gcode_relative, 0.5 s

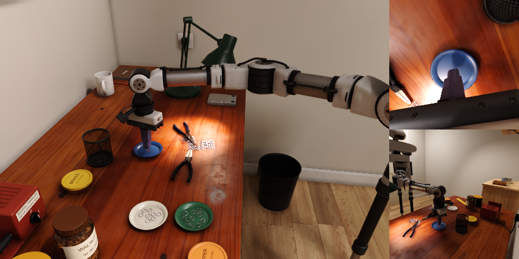R 902 -138 32, -1 4 -100, 95 -30 -2, 0. Camera 611 672 596, 14 -85 -51, -99 -16 0

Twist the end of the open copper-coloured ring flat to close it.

G91 G1 X-0.1 Y-0.9 Z-27.0
